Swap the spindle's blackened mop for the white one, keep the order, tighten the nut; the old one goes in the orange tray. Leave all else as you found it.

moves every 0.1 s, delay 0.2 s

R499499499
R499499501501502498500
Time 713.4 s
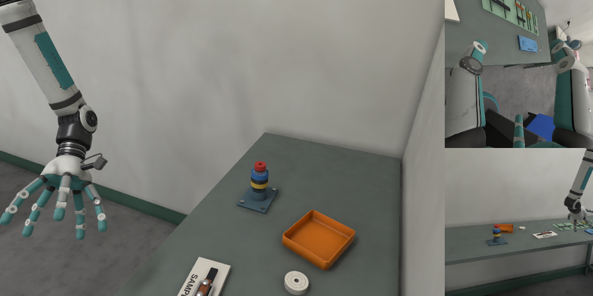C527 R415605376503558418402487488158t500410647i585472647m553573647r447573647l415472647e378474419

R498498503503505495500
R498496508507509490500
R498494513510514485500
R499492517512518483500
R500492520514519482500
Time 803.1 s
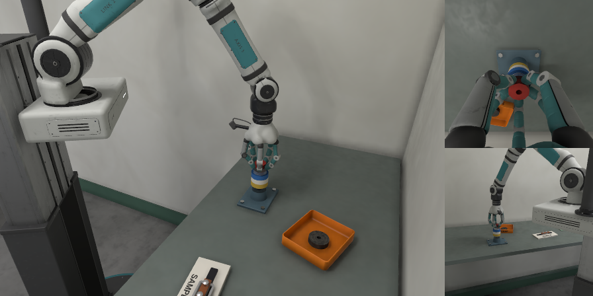C527 R530624468500600500600500506027t500479646i520494646m513518646r487519646l479494646e469481461

R500500499500552500500
R500500498500552499500
R500500498500552499500
R500500498500552500500
R500500498500552500500
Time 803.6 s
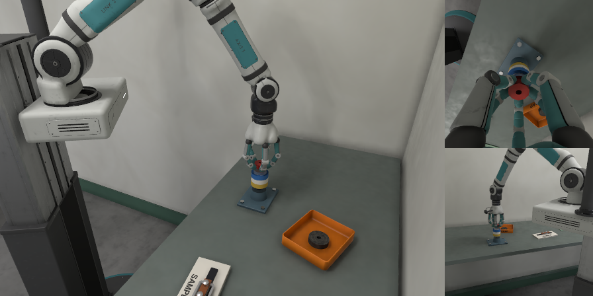C527 R531624468500600500568500427027t500479646i520494646m513518646r486519646l479493646e469481461

R499500498500552500500
R499500498500552499500
R499500498500552499500
R499500498500552500500
R499500498500552500500
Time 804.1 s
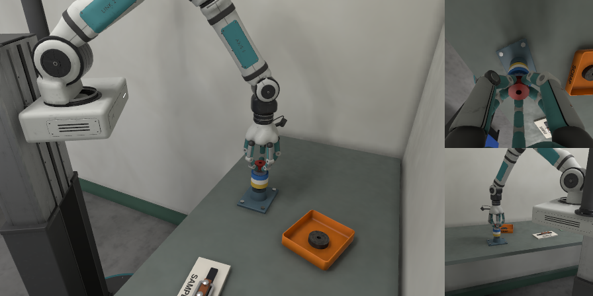C527 R531624468500600500468500405027t500479646i520494646m513518646r486519646l479493646e469481461

R499500498500551500500
R499500498500537500500
R499500499500516500500
hold
hold
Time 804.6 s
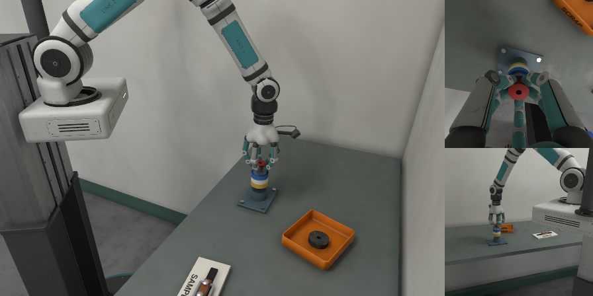C527 R531625468500600500406500465028t500480646i520494646m513518646r486519646l479493646e469481461

R499500499500498499500t500518490i477508486m484479484r515478484l524507485
R499500499500495499500t500504498i494502497m496495497r504494497l506502497
R498498499500490500500t500499500i500499500m501500500r500501500l500500501
R498497499500483500500i501500500m501500500l500501500
R498498499500468500500t500500499m501500500r500501500l500501500
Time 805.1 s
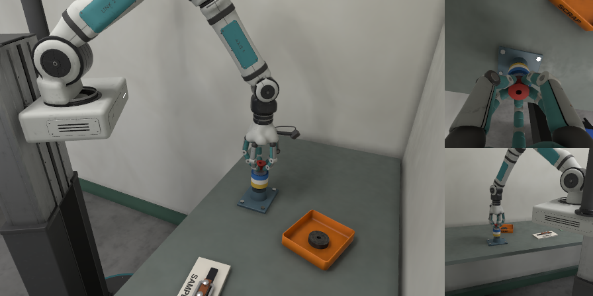C527 R531624468500600500406500465029t500479646i520494646m513519646r486519646l478493646e469481461

R498498499500454500500t500500499i500500499m500500499l500501499
R498498499500448500500t500498499i502499499m502503499r499503499l497500499
R499498499500447500500t500493500i507497500m505506500r496506500l493498499
R499499499500447500500t500489499i511496499m506508500r495507500l489497499
R499499499500447500500t500491500i509496500m504505501l492497500
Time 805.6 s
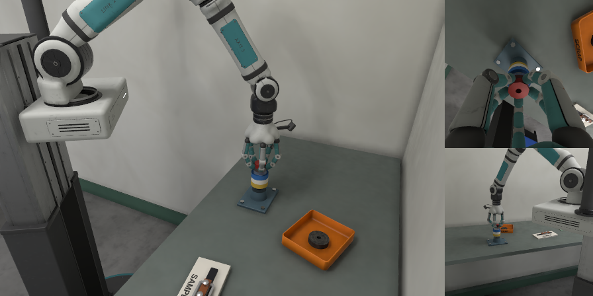C527 R531624468500600500446500416034t500475647i523493646m514520646r485521647l476492647e468480461

R499499499500447500500t500496500i505498500r498502500l497499500
R500499499500447500500i501499501l500500501
R499499499500447500500
R499500499500447500500t500501500
R499499499500447500500
